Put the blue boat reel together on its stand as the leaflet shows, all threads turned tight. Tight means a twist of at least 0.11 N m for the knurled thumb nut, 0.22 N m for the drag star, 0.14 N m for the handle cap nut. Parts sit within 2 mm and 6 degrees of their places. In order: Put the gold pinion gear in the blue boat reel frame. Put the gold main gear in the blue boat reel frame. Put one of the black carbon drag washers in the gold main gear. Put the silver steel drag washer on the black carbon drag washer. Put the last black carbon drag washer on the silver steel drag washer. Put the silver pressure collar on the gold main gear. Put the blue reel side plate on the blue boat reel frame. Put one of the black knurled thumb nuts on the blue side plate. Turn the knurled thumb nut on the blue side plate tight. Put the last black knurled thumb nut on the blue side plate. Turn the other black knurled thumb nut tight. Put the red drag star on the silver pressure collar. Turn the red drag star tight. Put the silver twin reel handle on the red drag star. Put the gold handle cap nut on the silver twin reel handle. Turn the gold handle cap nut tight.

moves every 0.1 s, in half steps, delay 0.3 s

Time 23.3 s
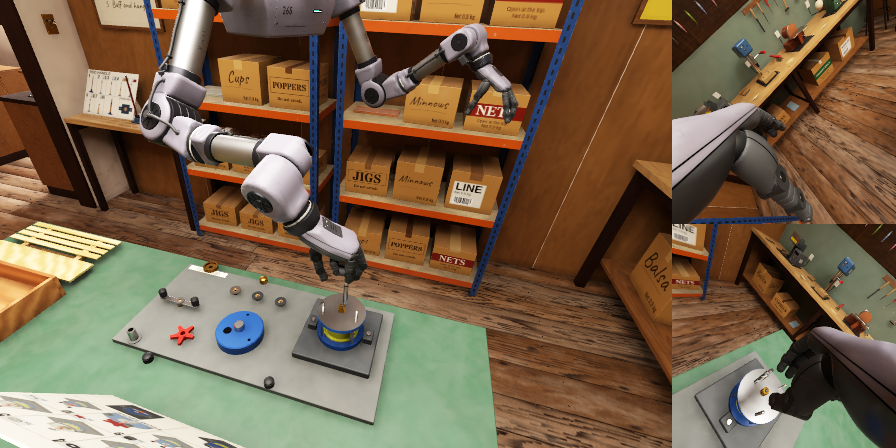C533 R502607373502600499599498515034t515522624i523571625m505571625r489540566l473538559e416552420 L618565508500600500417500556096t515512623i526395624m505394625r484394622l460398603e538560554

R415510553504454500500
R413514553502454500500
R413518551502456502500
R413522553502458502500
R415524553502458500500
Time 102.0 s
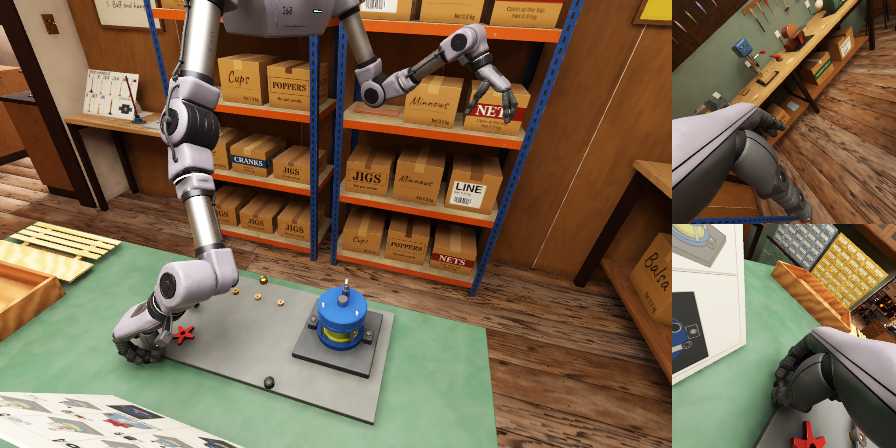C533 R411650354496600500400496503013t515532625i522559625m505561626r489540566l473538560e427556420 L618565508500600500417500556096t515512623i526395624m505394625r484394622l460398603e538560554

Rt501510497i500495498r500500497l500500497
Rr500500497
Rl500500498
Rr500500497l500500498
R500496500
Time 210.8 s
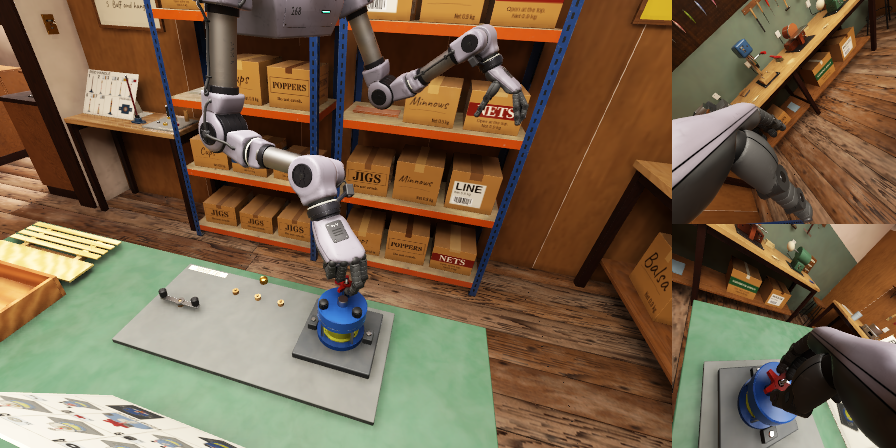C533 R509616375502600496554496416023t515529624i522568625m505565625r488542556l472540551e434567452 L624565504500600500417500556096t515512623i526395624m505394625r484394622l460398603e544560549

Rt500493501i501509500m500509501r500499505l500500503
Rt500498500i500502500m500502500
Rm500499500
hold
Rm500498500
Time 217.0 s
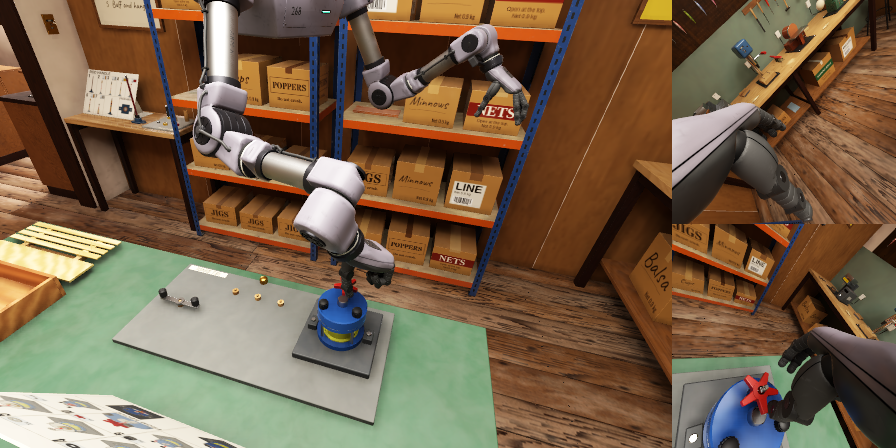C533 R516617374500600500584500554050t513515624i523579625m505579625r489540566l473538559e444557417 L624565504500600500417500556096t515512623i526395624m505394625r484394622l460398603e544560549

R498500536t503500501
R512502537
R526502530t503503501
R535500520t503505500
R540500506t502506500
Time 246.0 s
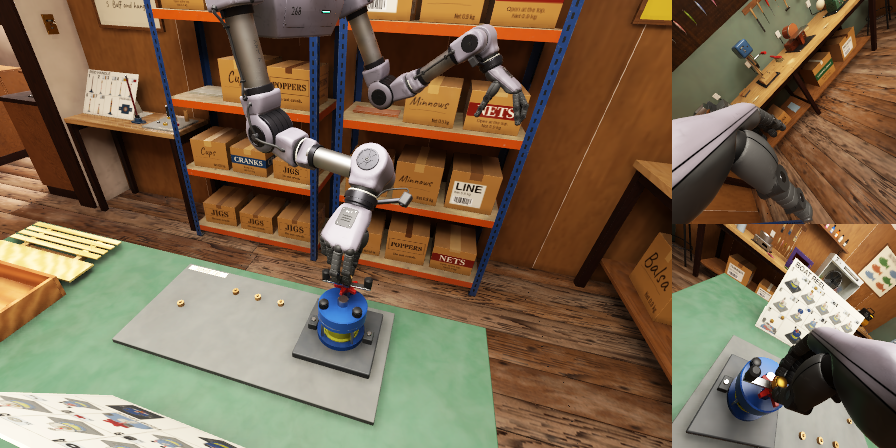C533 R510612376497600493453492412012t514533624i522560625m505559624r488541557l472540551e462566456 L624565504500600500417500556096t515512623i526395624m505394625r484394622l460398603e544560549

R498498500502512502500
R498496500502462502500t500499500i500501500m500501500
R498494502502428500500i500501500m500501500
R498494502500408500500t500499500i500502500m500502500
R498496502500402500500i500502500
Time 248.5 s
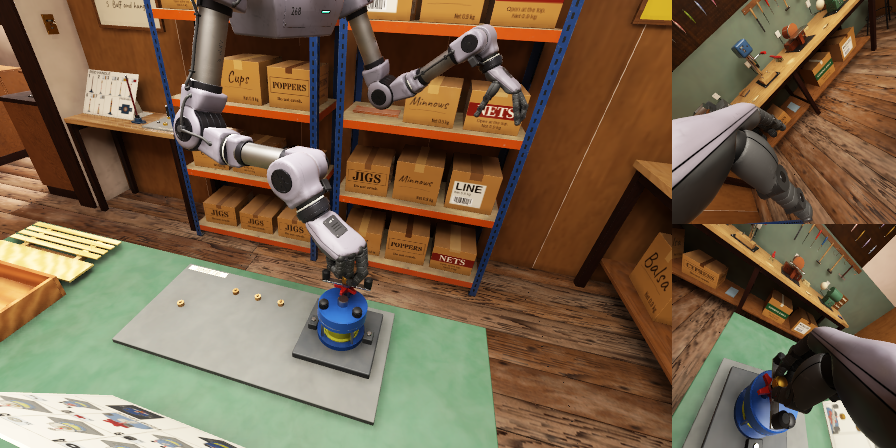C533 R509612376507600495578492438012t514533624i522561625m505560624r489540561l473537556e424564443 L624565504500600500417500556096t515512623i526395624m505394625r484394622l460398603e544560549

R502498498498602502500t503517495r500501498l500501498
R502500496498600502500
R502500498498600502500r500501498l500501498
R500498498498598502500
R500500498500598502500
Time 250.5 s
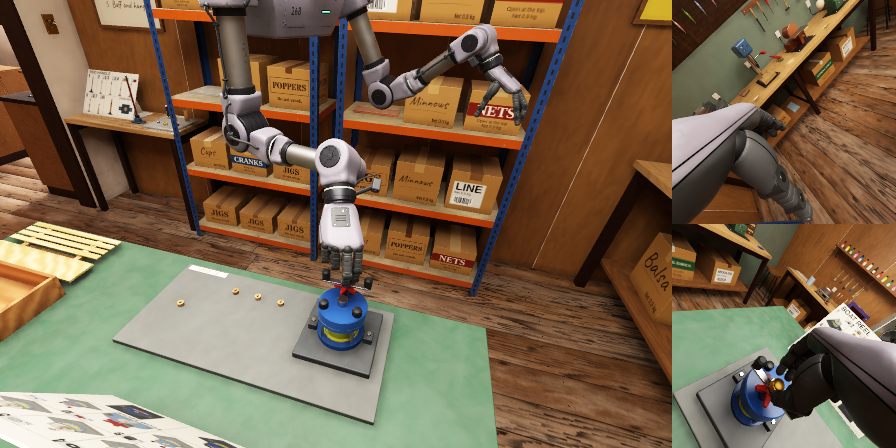C533 R510611375500600492511492401021t514529625i522564625m505564624r489541560l473537555e446568458 L624565504500600500417500556096t515512623i526395624m505394625r484394622l460398603e544560550

R500506498500418496500t500505500i500496500m500495500
R500506500502438496500t500506500r500500501
R500504500502466498500t500501500i500496500m500495500
Rt500503499i500500501m500499500
Rt501508498i500498500m500498499r500500499
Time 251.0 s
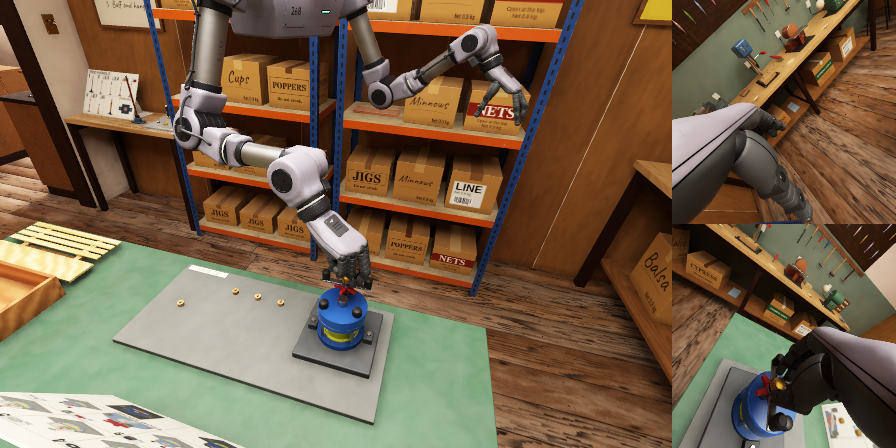C533 R509612375507600495586491450018t515530625i522563625m505563625r489540566l473537559e424564443 L624565504500600500417500556096t515512623i526395624m505394625r484394622l460398603e544560549

Rt501515495i500496498m500496497r500500497l500500498
R500500500500502500500t502520494i499493497m500493497
R502498500500522500500r500500497l500500497
R504498498500548500500i499492498r500500497
R504500500500574500500l500500498
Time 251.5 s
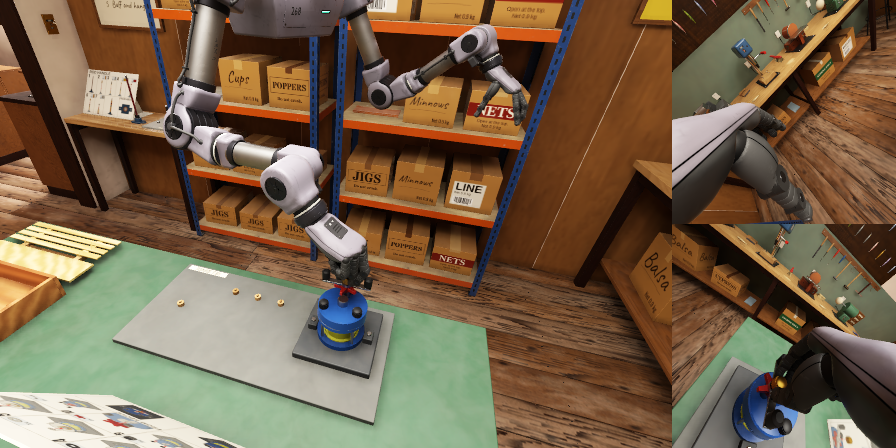C533 R509612376508600496590491458013t515532624i522561625m505559624r489540564l473537558e421562438 L624565504500600500417500556096t515512623i526395624m505394625r484394622l460398603e544560549

R504498498500592500500m500493497r500500497l500500498
R504498498498598500500r500500497l500500498
R504500498498602500500
R504500498498602502500t502517494i500494497m500494497r500501497l500501498
R504498498498600502500
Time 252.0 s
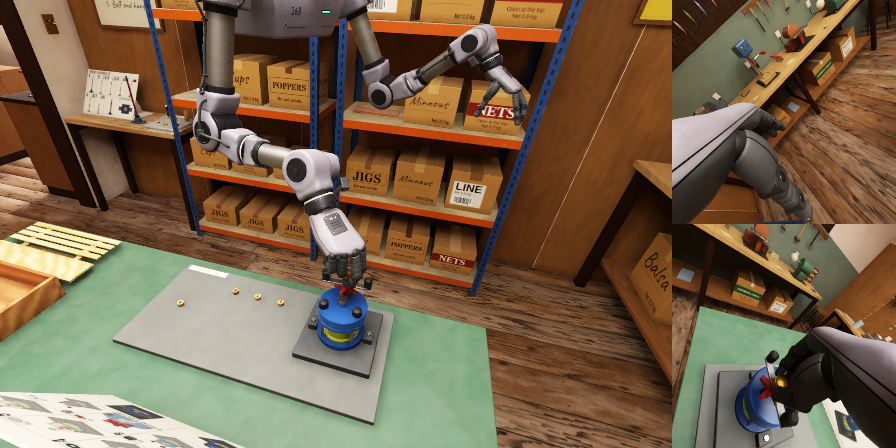C533 R509612376505600494559492420012t515533624i522561625m505559625r489540561l473537555e431566451 L624565504500600500417500556096t515512623i526395624m505394625r484394622l460398603e544560549

R502498498498602502500
R502498496498600502500r500501499l500501498
R502498496498598502500
R500498496500598502500t502513496i500495499m500495498
R500498498500584502500t501504499i500498500m500498499l500500501
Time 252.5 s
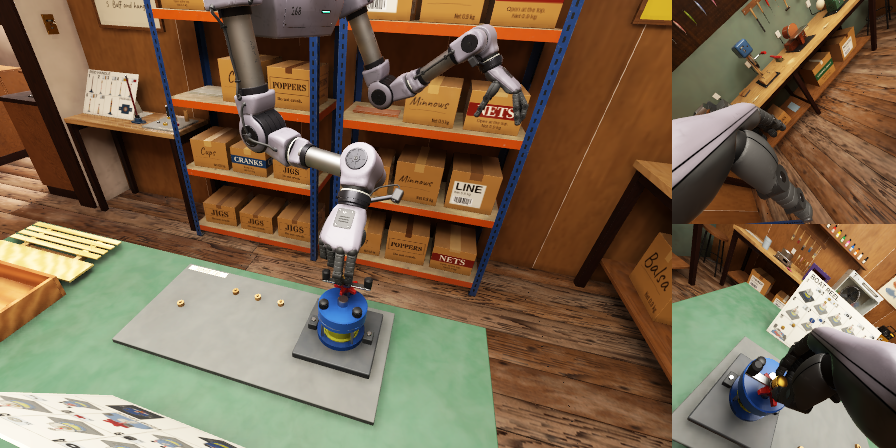C533 R510612376497600493461492408012t514533624i522561624m505559625r488541557l473538553e457567457 L624565504500600500417500556096t515512623i526395624m505394625r484394622l460398603e544560549

R500498498500562502500t500499500i500501500m500500499r500499500
R498496498500514502500m500501500l500499501
R498494500500462502500t500499500
R498494504500428500500i500502500m500501500
R498494502500410500500t500499500i500503500m500502500
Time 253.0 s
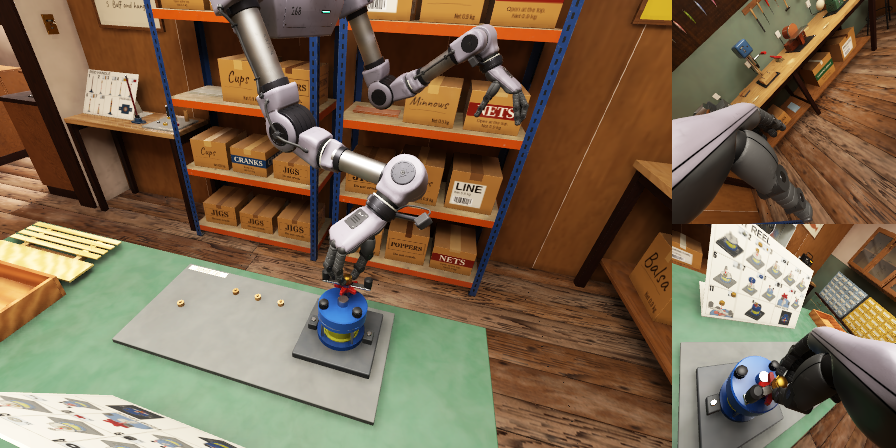C533 R510612375493600496411492455014t514532624i522561625m505560625r488542556l473539552e476561444 L624565504500600500417500556096t515512623i526395624m505394625r484394622l460398603e544560549

R498494500500402500500t500498500i500502500
R498496500500402500500
R498498500500400500500i500499500m500501500r500500501l500500501
R498500502498400498500t501499499i500500501m500502500r500499505l500500504
R498498500498400498500t501499500r500500507l500499505
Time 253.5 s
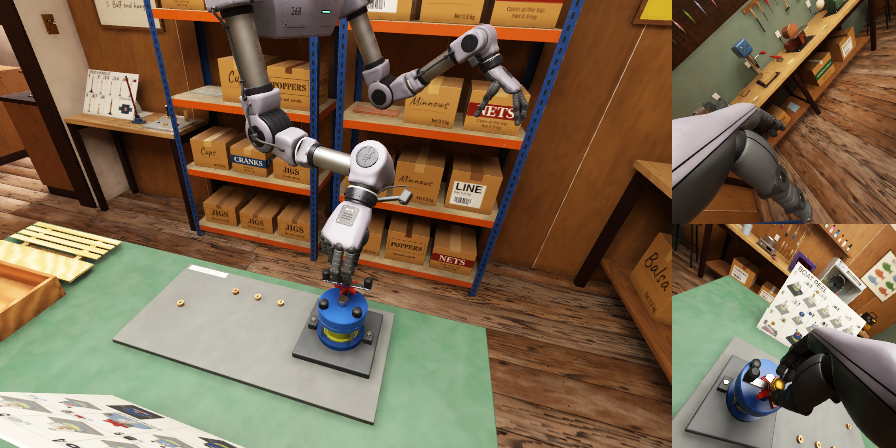C533 R510611375497600493464492407019t514529624i522564624m505563625r488541556l473538552e461566456 L624565504500600500417500556096t515512623i526395624m505394625r484394622l460398603e544560549

R498500500500398498500i500501500r500500507l500499505
R498502498500400498500i500501500r500500505
R498504498500404498500t500502500i500498500m500499500r500499503l500500502
R500506500502418498500t500505500i500496500m500496500
R500506500502438498500t500506500r500500501
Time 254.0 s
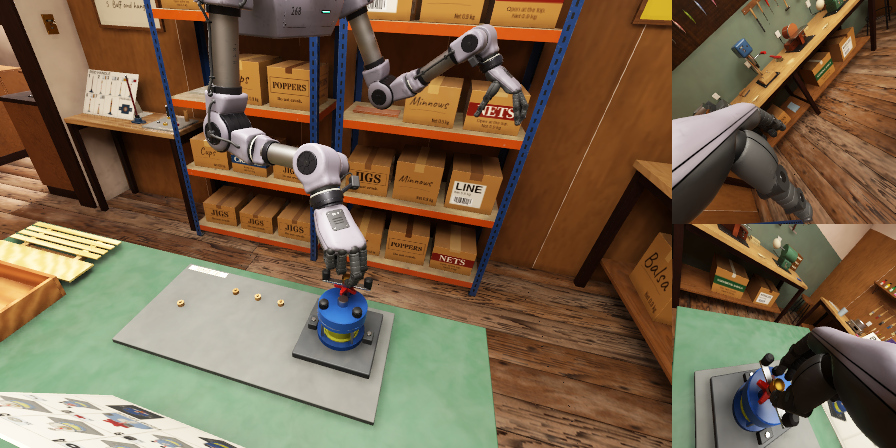C533 R510611375504600493554492416022t515528624i522564625m505565625r489541563l473537558e436567455 L624565504500600500417500556096t515512623i526395624m505394625r484394622l460398603e544560550

R500504500502466498500t501500500i500496500m500496500
R500500500502486498500t500502499i500501500m500501500
Rt501508497i500498499m500499499r500500499l500500499
Rt501515496i500495498m500496498r500500497l500500498
R500500498500504500500t502518494i499493497m500493497l500500497
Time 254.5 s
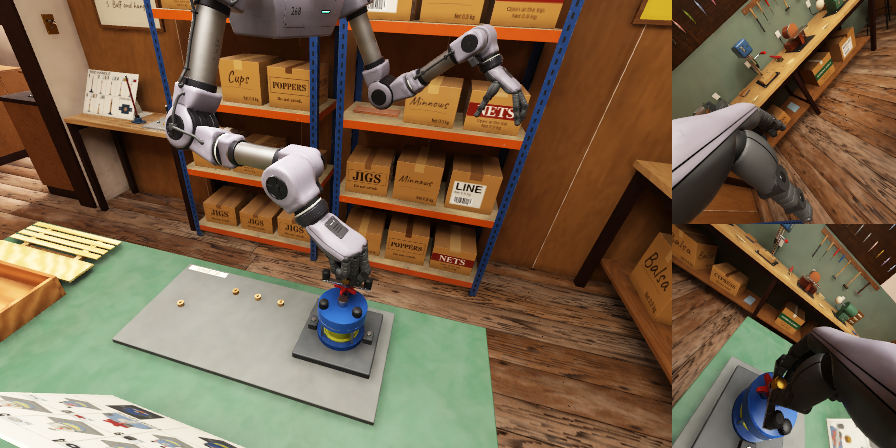C533 R509612375507600496591492458016t515530625i522561625m505561625r489540566l473537559e421562438 L624565504500600500417500556096t515512623i526395624m505394625r484394622l460398603e544560549

R502500498500524500500i499493498r500500497
R502500500500550500500t501516495i499492498r500500497l500500498
R502500500500574500500m500496499l500500498
R502500498498592500500r500500497l500500498
R504500498498600500500r500501497l500500498
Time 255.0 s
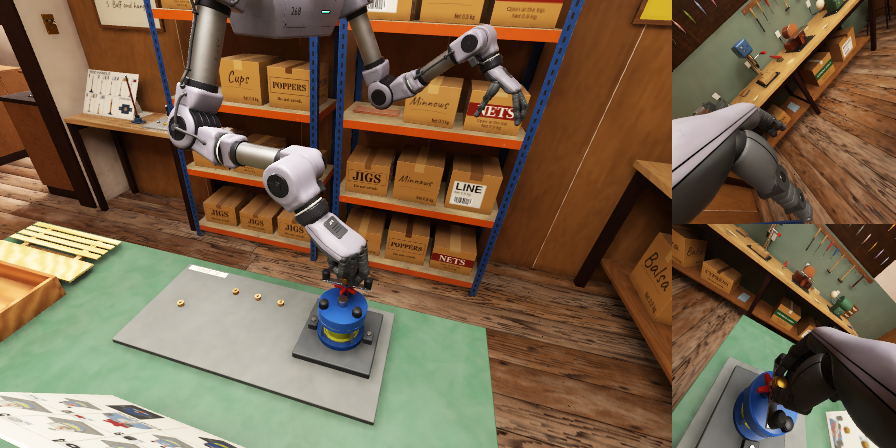C533 R509612376507600496585492448012t515533624i522560625m505559624r489540563l473537556e422562440 L624565504500600500417500556096t515512623i526395624m505394625r484394622l460398603e544560549

R502502498498600502500
R502500498498600502500t503516495r500501497l500501498
R502500498498600502500
R502502498498600502500
R502500498500600502500r500501499l500501499
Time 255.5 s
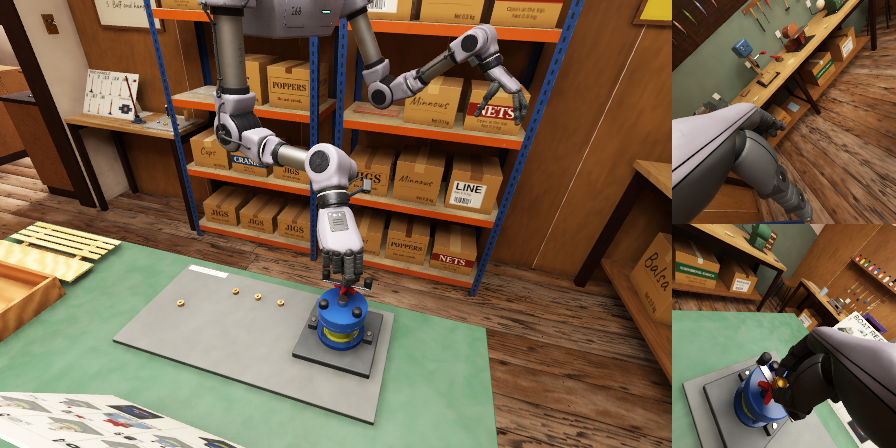C533 R509612376503600493525492403012t514533624i522560625m505559624r488541558l473537554e441568458 L624565504500600500417500556096t515512623i526395624m505394625r484394622l460398603e544560549

R500500498500600502500
R500500498500600502500t503512496i500495498m500496498
R500500498500584502500t501504499i500498499m500499499
R498500498500562502500t500499500i500501500m500501500r500499500l500499501
R498498500500512502500
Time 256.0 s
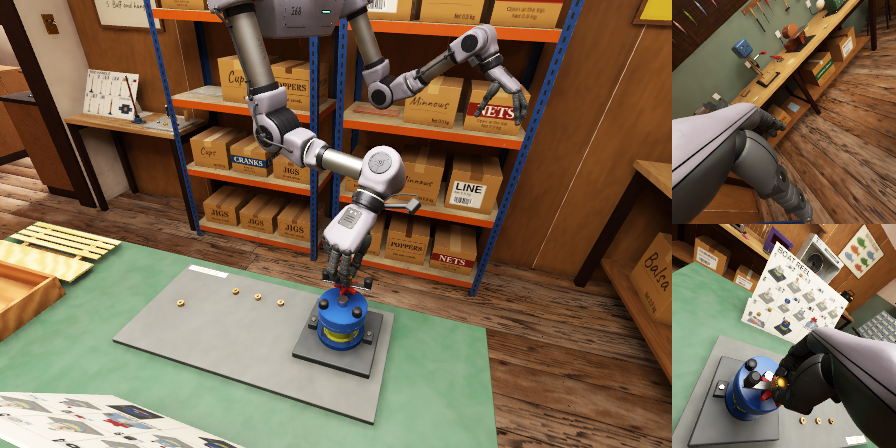C533 R510612375495600494431492428012t514533624i522560625m505560624r488542556l473539552e467565453 L624565504500600500417500556096t515512623i526395624m505394625r484394622l460398603e544560549

R498494500502464502500t500499500i500501500m500501500
R498494504502430500500i500501500m500501500
R500494502500410500500t500499500i500502500m500502500
R498496502498402500500i500502500
R498496500498400500500
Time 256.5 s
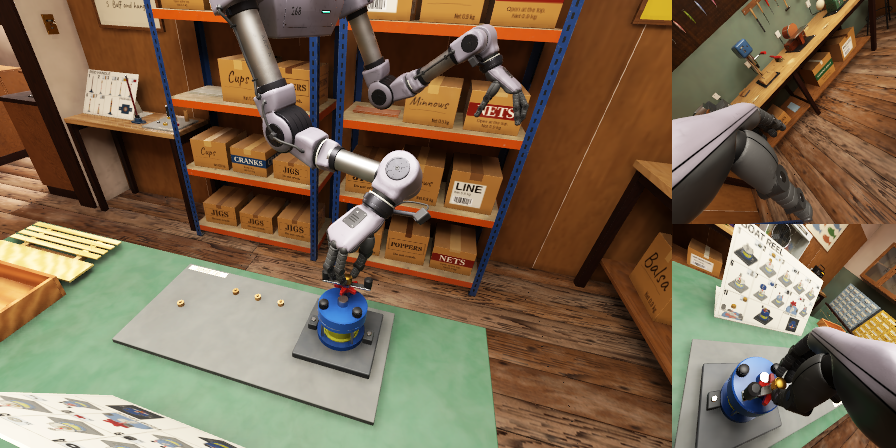C533 R510611375493600495422492439016t514530624i522561625m505561624r488541556l473538553e474562447 L624565504500600500417500556096t515512623i526395624m505394625r484394622l460398603e544560549

R496498500500398500500i500502500m500502500r500499504l500500502
R498500500500400498500t501499500r500499505l500500504
R498498500500402498500r500500507l500499505
R498498500500400498500i500501500r500500505
R498502500500402498500r500500504l500500502
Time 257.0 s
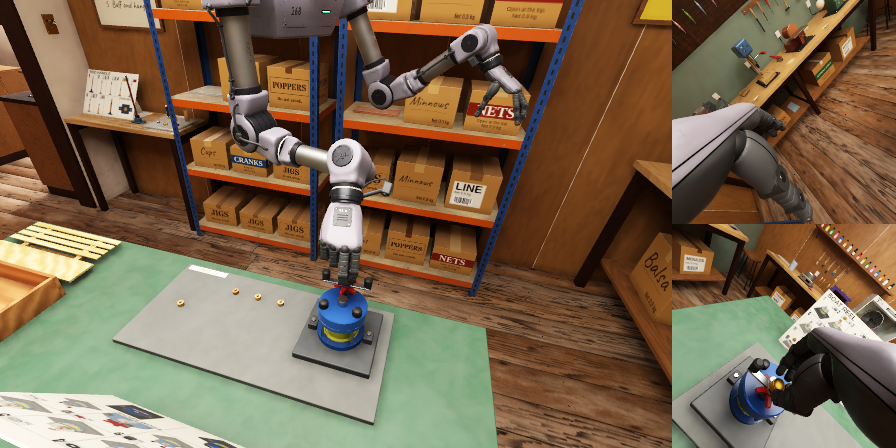C533 R509611375499600492501492400019t514529624i522564625m505564624r488541558l473538554e451568459 L624565504500600500417500556096t515512623i526395624m505394625r484394622l460398603e544560549

R498506500500404498500t500501500i500499500m500500501r500499503l500500502
R500506498500418496500t500504500i500496500m500497501
R500506498502438496500
R500504500502466498500t500499500i500496500m500495500
Rt500501500i500501500m500499500
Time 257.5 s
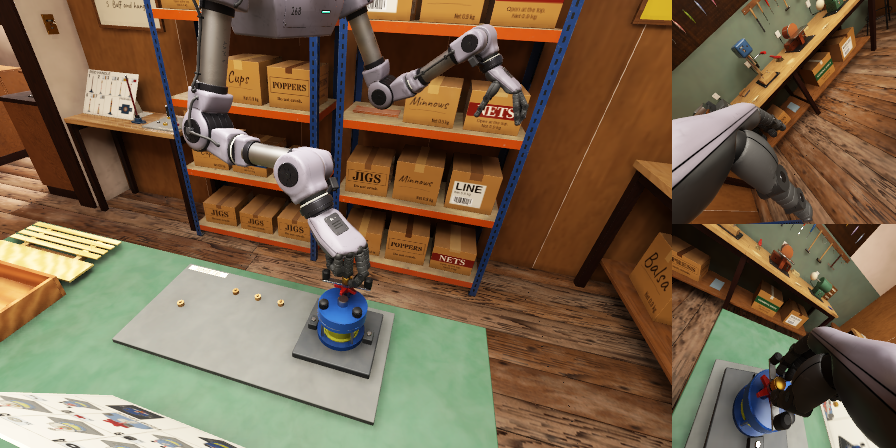C533 R509612375506600494580492440021t515529624i522565625m505565625r489540565l473537559e427565447 L624565504500600500417500556096t515512623i526395624m505394625r484394622l460398603e544560549

Rt501507498i500498499m500497498r500500499l500500499
Rt501514496i500496498m500496497r500500497l500500498
Rt502518495i499493498m500494497l500500497
R502500500500502500500r500500497
R502498500500522500500r500500497l500500498
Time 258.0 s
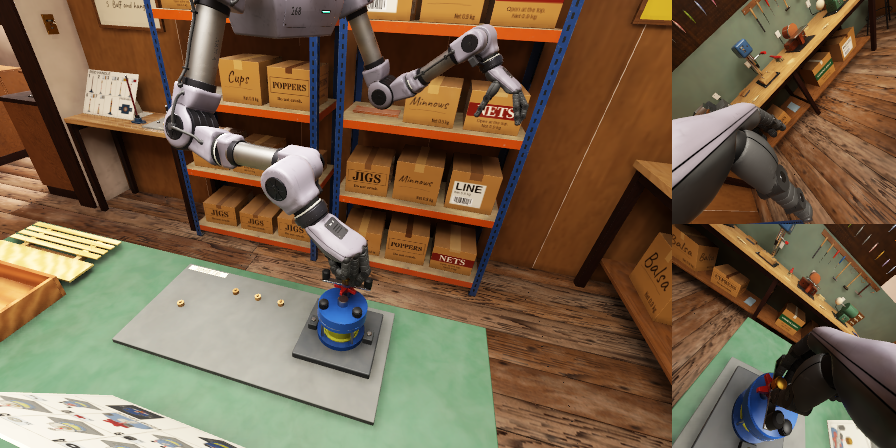C533 R509612375508600496591491458015t515531624i522561625m505560624r489540565l473537559e421562438 L624565504500600500417500556096t515512623i526395624m505394625r484394622l460398603e544560549

R502498500500548500500t501515495m500495498l500500498
R502500500500574500500i499493498r500500497l500500498
R504500498500592500500r500501497l500500498
R504500500498600500500l500501498
R502500498498598502500
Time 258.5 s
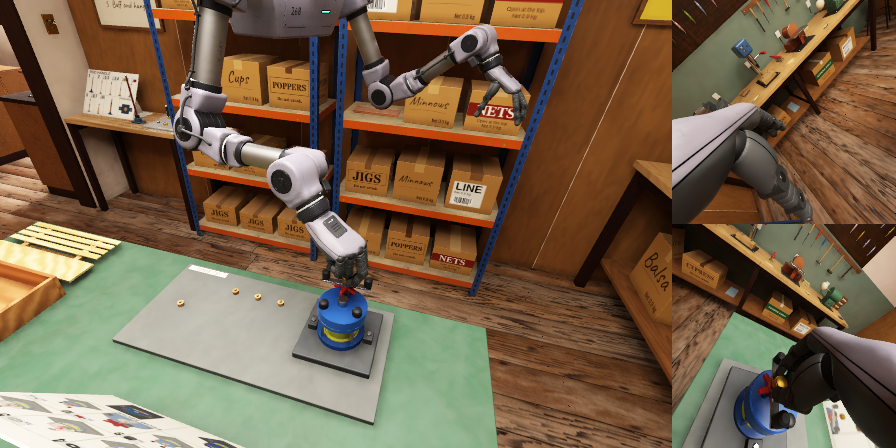C533 R509612376507600495578492438012t515533624i522561625m505559624r489540561l473537555e424564443 L624565504500600500417500556096t515512623i526395624m505394625r484394622l460398603e544560549

R502500498498600502500t503515495r500501498l500501498
R502500498498600502500
R502500498498600502500
R502500498500600502500r500501499l500501499
R502500498500600502500
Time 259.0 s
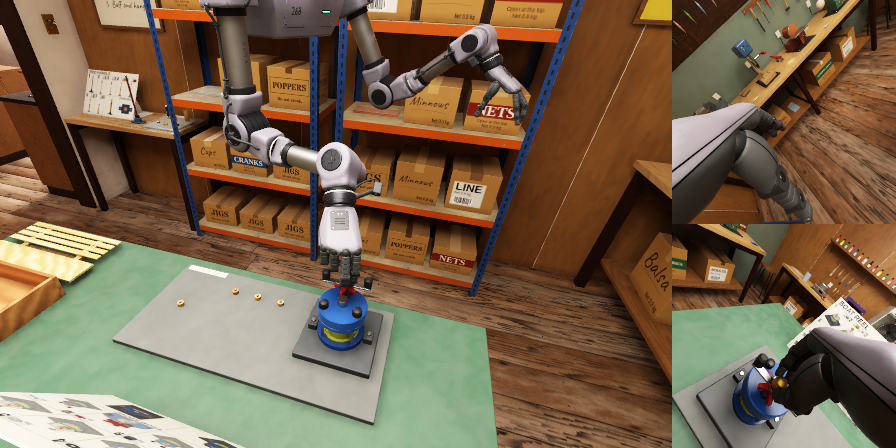C533 R509612376500600492497492400012t514533624i522560625m505559624r488541557l473538552e447568459 L624565504500600500417500556096t515512623i526395624m505394625r484394622l460398603e544560549

R500498498500600502500t502511497i500495499m500496499
R500498498500584502500t501504499i500498499m500499499
R500498498500562502500t500499500i500501500m500500499r500499501l500499501
R498496500500514502500m500501500
R498494500500464502500t500499500i500501500
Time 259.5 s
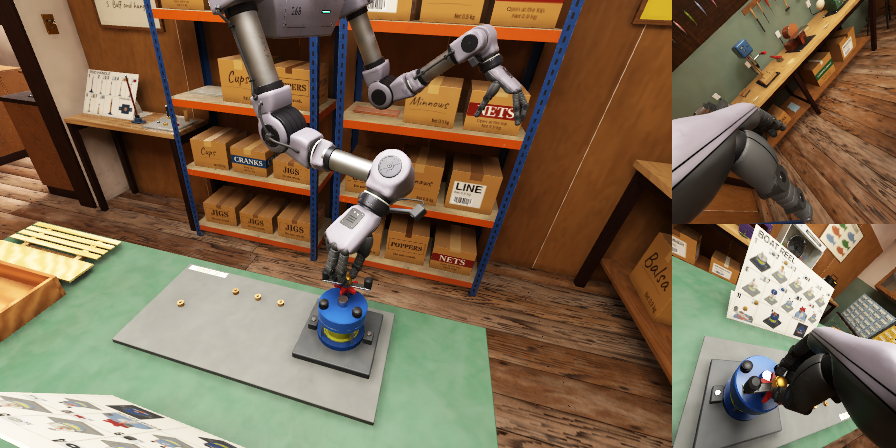C533 R510612375494600495420492441012t514533624i522561625m505560624r488542556l472539551e471564449 L624565504500600500417500556096t515512623i526395624m505394625r484394622l460398603e544560549

R498494502502428500500i500501500m500501500
R498494502500408500500t500499500i500502500m500502500
R498496502498402500500
R498498502500400500500m500501500
R498498500500400500500i500501500m500501500r500499502l500500502
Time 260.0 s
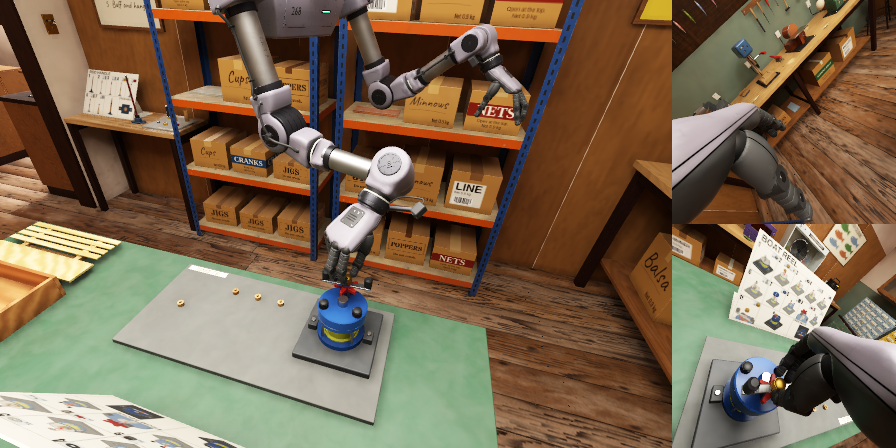C533 R510611375494600495427492432016t514530624i522562625m505561624r488541557l473538552e470564450 L624565504500600500417500556096t515512623i526395624m505394625r484394622l460398603e544560549

R498498500498400498500t501499500i500502500m500502500r500499505l500499504
R498498500498402498500m500502501r500499506l500499505
R498500500500400498500m500502501r500499506l500499505
R498502498500400498500r500500504
R498504498500404498500t500502500m500499500r500500503l500500502
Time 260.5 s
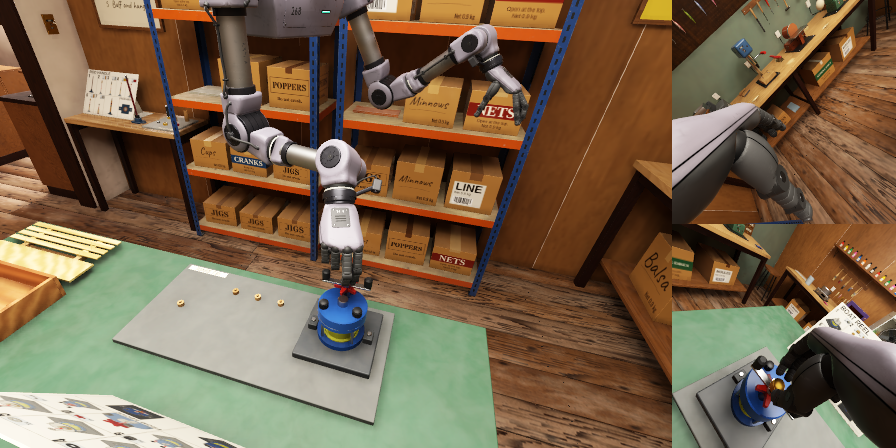C533 R510611375501600492519492402020t515529624i522564625m505564624r489540560l473538555e446568459 L624565504500600500417500556096t515512623i526395624m505394625r484394622l460398603e544560549

R500506500502418498500t500505500i500497500m500495500
R500506500502438498500
R500504500502464498500t500499500i500497500m500495500
Ri500496500
hold
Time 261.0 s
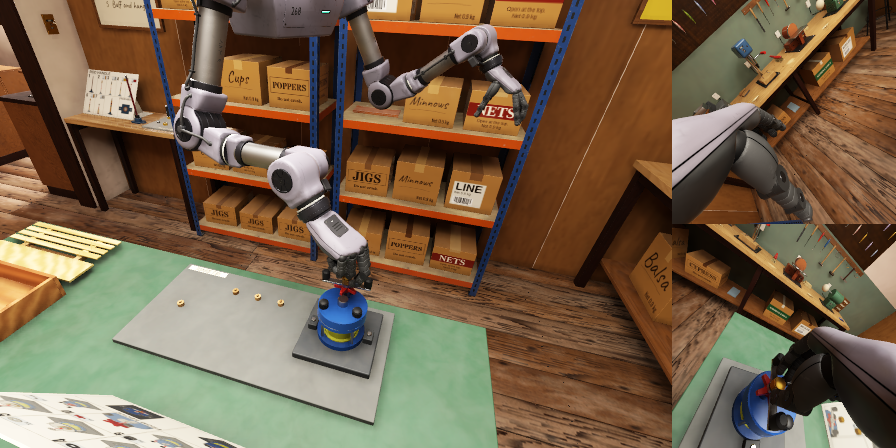C533 R509612375506600494583492445020t515530624i522565625m505564625r489540565l473537559e424564443 L624565504500600500417500556096t515512623i526395624m505394625r484394622l460398603e544560549

Rt500503499i500501500
R500500500500504500500t501510498i500499499m500497498r500500499l500501499
R500500500500524500500t501516496i500495498m500494497r500500497l500500497
R500500502500548500500t501518495i499494498m500493497
R502500502500572500500t501516495i499493498m500493497r500500497l500500498
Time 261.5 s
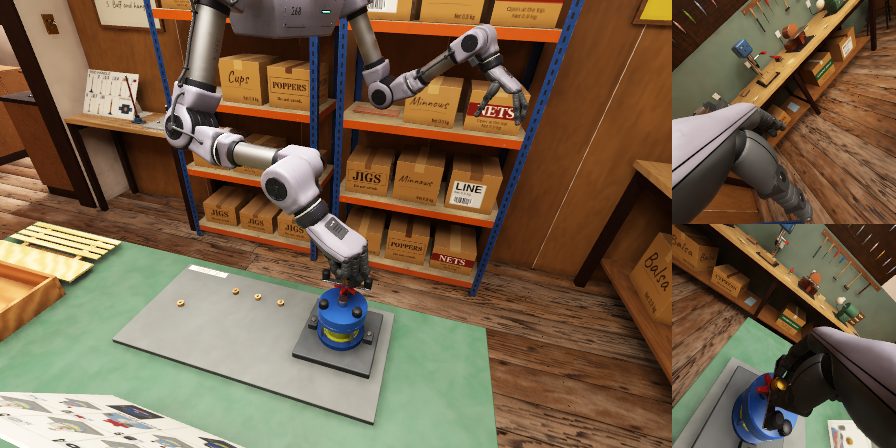C533 R510612375508600496590491458016t515529624i522561625m505559625r489540566l473537559e421562438 L624565504500600500417500556096t515512623i526395624m505394625r484394622l460398603e544560549

R502500500500590500500m500492497r500500497l500500498
R504500500498600500500l500500498
R504500500498600502500r500500497l500500498
R504500500498600502500
R504500500498600500500t503516495r500501497l500501498
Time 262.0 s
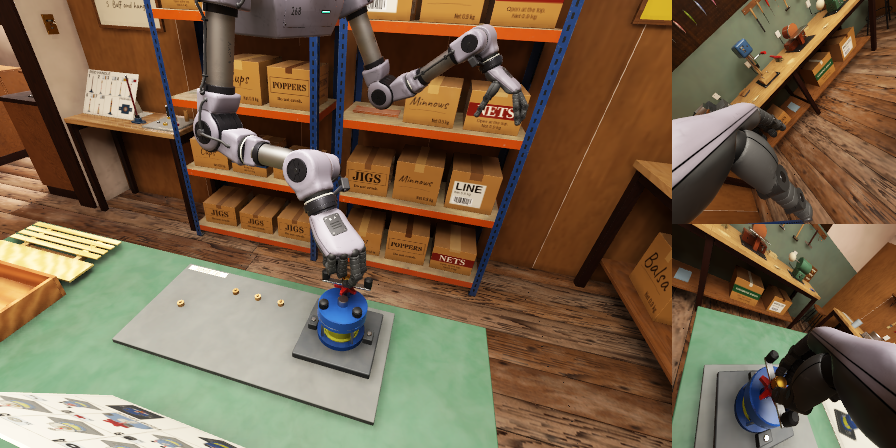C533 R509612375505600493550492414012t514533624i522561625m505558625r489540561l473538555e431566452 L624565504500600500417500556096t515512623i526395624m505394625r484394622l460398603e544560549

R502500498498600500500
R502500498500600502500
R504500498500600502500m500493497r500501499l500501498
R502500498500598502500t502512497i500495499m500495498l500501499
R502500498500584502500t501504499i500498499m500498499
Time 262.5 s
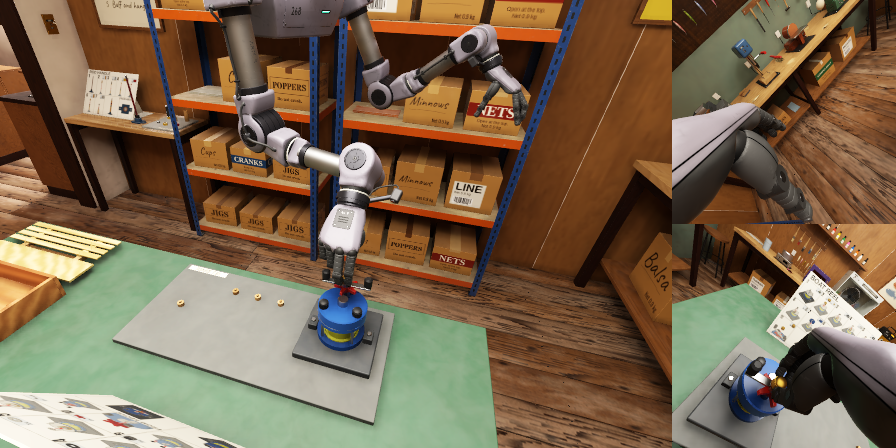C533 R509612375498600492470492405012t515532624i522560625m505558625r488541558l473538553e457567458 L624565504500600500417500556096t515512623i526395624m505394625r484394622l460398603e544560549

R500500498500562502500t500499500i500501500m500500499r500499501l500499501
R500498498502512502500m500500499
R500494500502464500500t500499500i500501500m500501500
R500494502500428500500i500501500
R500494502500408500500t500498500i500503500m500502500
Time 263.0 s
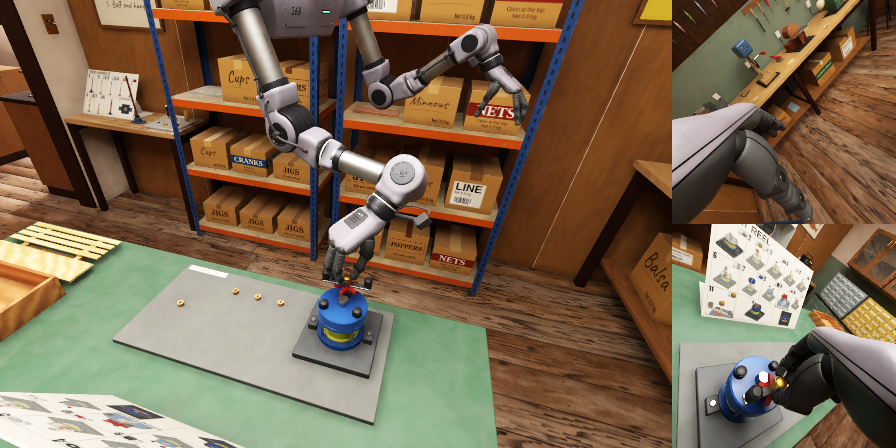C533 R510612375492600496411491456015t514531624i522561625m505559625r488541557l473539552e476561444 L624565504500600500417500556096t515512623i526395624m505394625r484394622l460398603e544560549

R498496502500404500500i500502500m500502500
R498496500498402500500i500501500
R496498500498400500500i500501500m500504500r500500503l500500503
R498500500500400498500r500499505l500499505
R498500500500400498500r500499506
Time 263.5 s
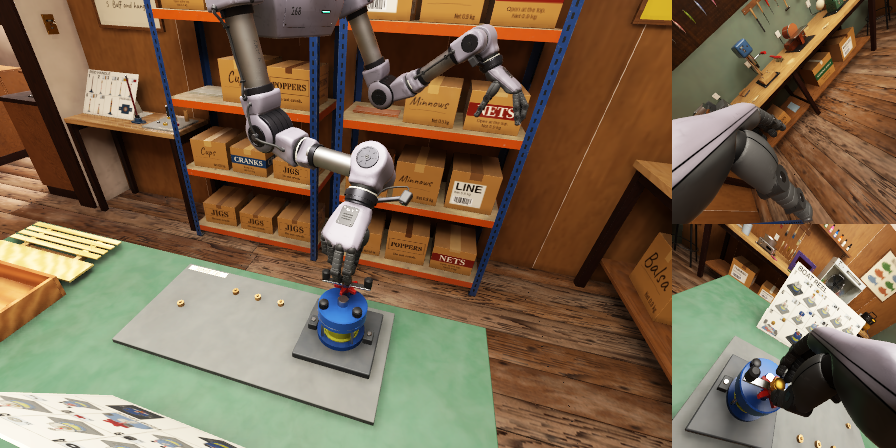C533 R510611375496600493456492411019t514529624i522564625m505561625r488541558l473538552e462566456 L624565504500600500417500556096t515512623i526395624m505394625r484394622l460398603e544560549

R498500500500398498500t501500500i500501500r500500505l500500504
R498502500500402498500
R498504498502406498500t500502500m500499500r500500502l500500502
R498506498502420498500t500505500i500497500m500496500
R500506498502436498500r500500501
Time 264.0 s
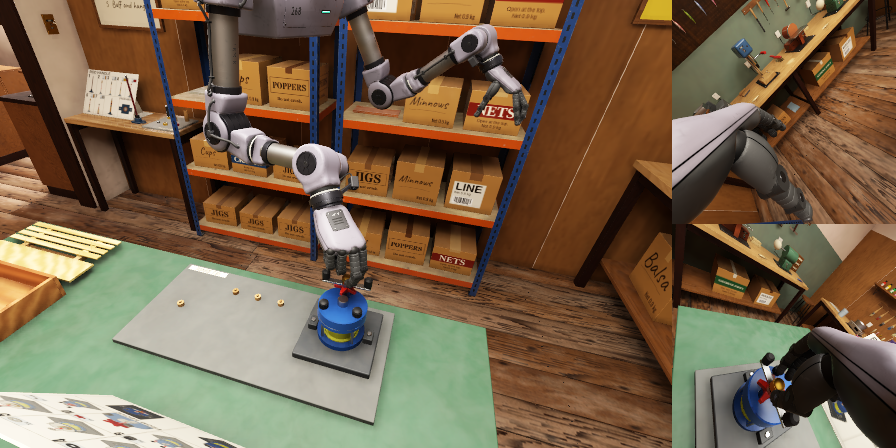C533 R509611375504600492555492417022t515528624i522565625m505565625r489540564l473537558e436567455 L624565504500600500417500556096t515512623i526395624m505394625r484394622l460398603e544560549

R500506500502464498500t500499500m500496500
Ri500497501m500496501
Rt500499500i500497501
Rt500501500i500499500m500501500
R500500500500504500500t501509498i500498499m500498498r500500499l500500499
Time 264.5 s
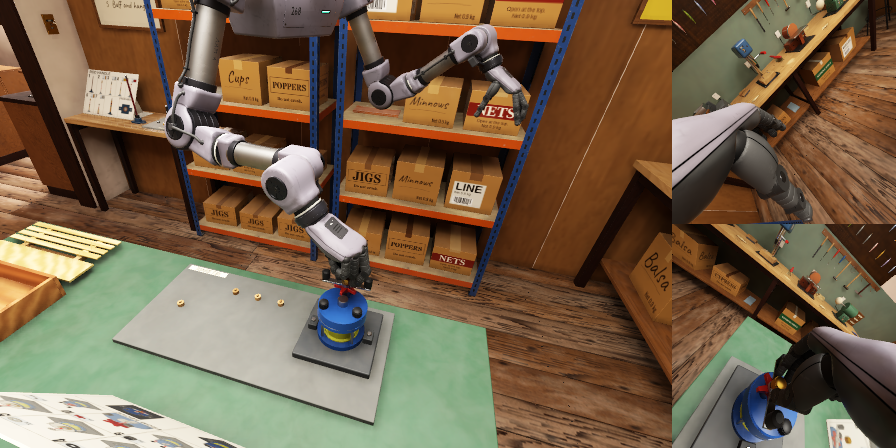C533 R509612375508600496591491459017t515530625i522562625m505561625r489540566l473537559e421562438 L624565504500600500417500556096t515512623i526395624m505394625r484394622l460398603e544560549

R500500502500524500500t501515496i500495498m500495497r500500497l500500498
R500500502500548500500t501513496l500500497
R502500502500572500500t501512497i500494498m500495498r500500497
R502500500500592500500t502513496i499493497m500494497r500500497l500500498
R504500500500600500500t502514496i499492497m500493497l500500498
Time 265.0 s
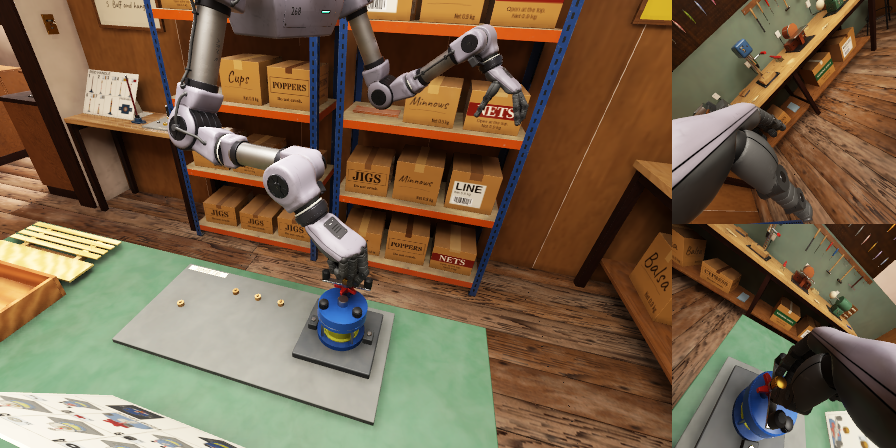C533 R509612375507600495585491448013t515532624i522561625m505559625r489540564l473537558e422563440 L624565504500600500417500556096t515512623i526395624m505394625r484394622l460398603e544560549

R504500500498600500500t502515495r500500497l500500498
R502500500498598502500r500500497l500500498
R504500500500600502500l500501498
R504500498500600502500t503515495r500501497l500501498
R502500498498600502500
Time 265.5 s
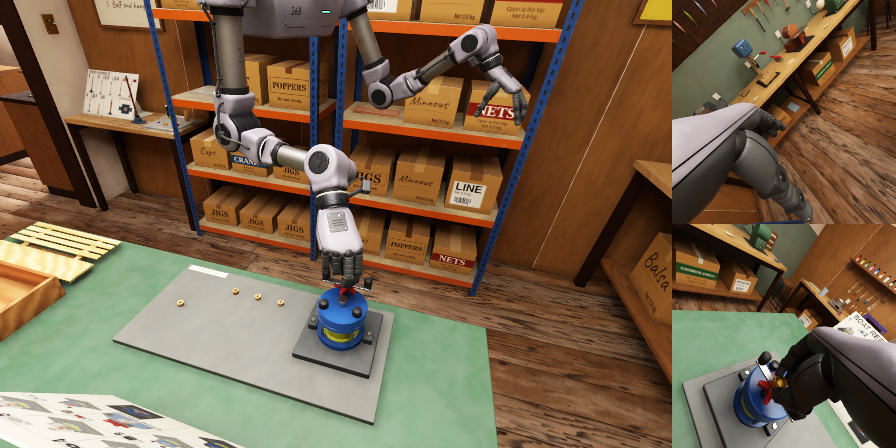C533 R509613375502600492516492402012t514532624i522560625m505558624r489540560l473537555e441568458 L624565504500600500417500556096t515512623i526395624m505394625r484394622l460398603e544560549

R502500498498598502500
R502498498500598502500t502512497i500495498m500495498l500501499
R502498498500584502500t500504499i500498499m500498499l500501500
R500498498500560502500t500499500i500501500m500501500r500500501l500500501
R500496500502512500500l500499501
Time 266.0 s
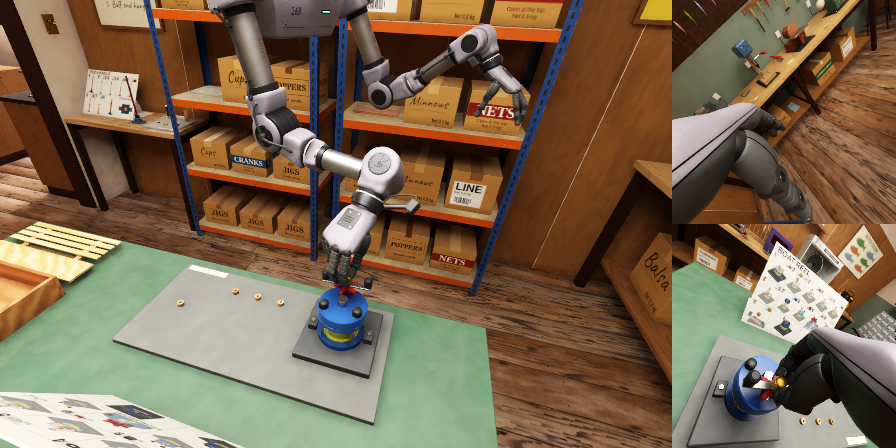C533 R510613375495600494431492429012t514533624i522560625m505558624r488541557l473538553e466565453 L624565504500600500417500556096t515512623i526395624m505394625r484394622l460398603e544560549

R500494500502464500500t501499500i500501500m500501500
R498494502500428500500i500501500
R498494502500410500500t500498500i500502500m500502500
R498496502500402500500
R498498500498402500500m500503500r500499501l500500501
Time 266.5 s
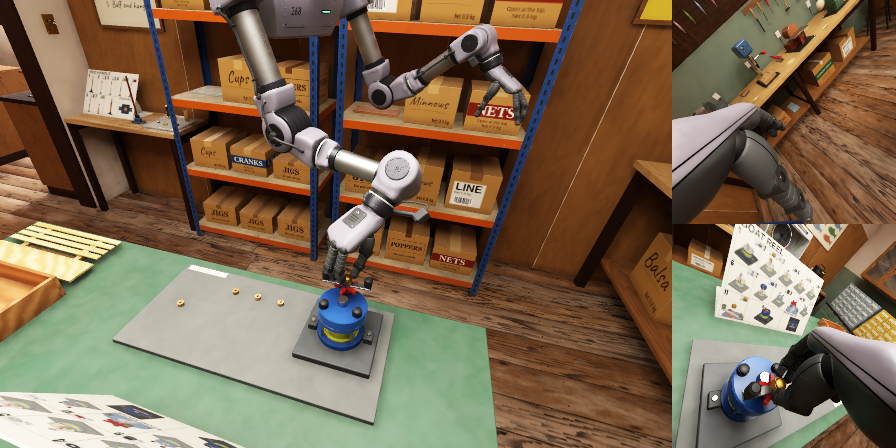C533 R510612375493600495421492439016t514530624i522562625m505560625r488541558l473538553e474562447 L624565504500600500417500556096t515512623i526395624m505394625r484394622l460398603e544560549

R498498500498402500500i500502500m500503500r500499504l500500503
R498500500500400500500r500499506l500499505
R498500500500400498500t501500500r500499506
R498500500500400498500r500500504l500500503
R498502500500400498500r500500503l500500502
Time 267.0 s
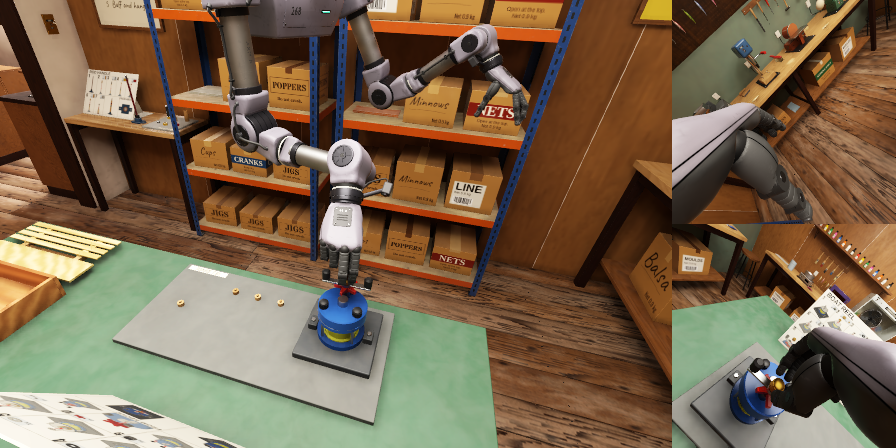C533 R510611375499600492501492400020t514529624i522564625m505564625r489540560l473538555e452568459 L624565504500600500417500556096t515512623i526395624m505394625r484394622l460398603e544560549

R498504498500404498500t500501500m500499500
R498506498502418498500t500504500i500497500m500496500
R500506498502438498500
R500504500502466498500t500504500m500496500
Rt500499500i500497500m500497500
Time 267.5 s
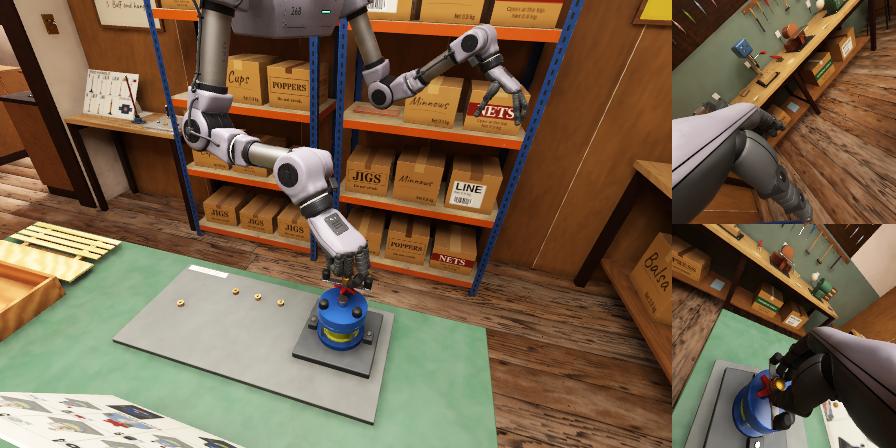C533 R509612375505600493575492435021t515529624i522565625m505565625r489540566l473537559e427565447 L624565504500600500417500556096t515512623i526395624m505394625r484394622l460398603e544560549

R502502500502498498500i500497501
Rm500500501
Rt501508498i500500499m500499499r500500499
R498500500502504500500t501514497i500497498m500496498r500500497l500500498
R498500500500524500500t501516496i500496498m500494497
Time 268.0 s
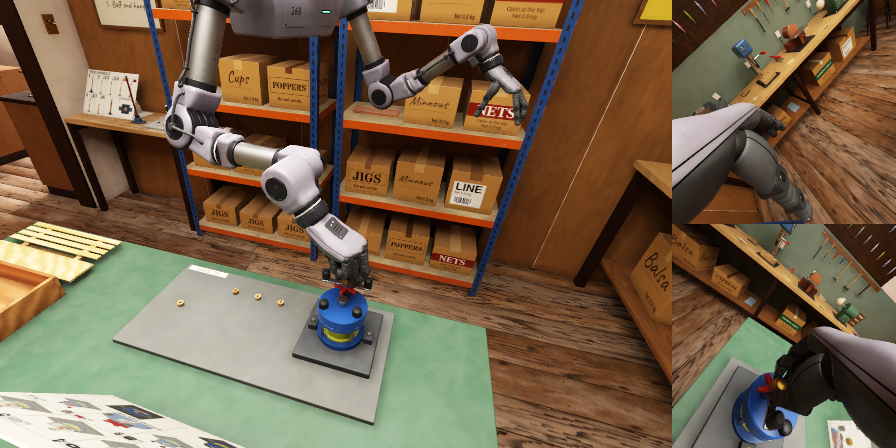C533 R510612375508600496591491459016t515529624i522561625m505560625r489540566l473537559e421562438 L624565504500600500417500556096t515512623i526395624m505394625r484394622l460398603e544560549

R502500500500548500500i500494498r500500497l500500497
R504500500500574500500t501514496i499493498m500493498r500500497
R502500500500590500500t502515495i499492497m500492497l500500498
R504500500498598500500m500493497r500500497l500500498
R502500500498602502500r500500497l500500498
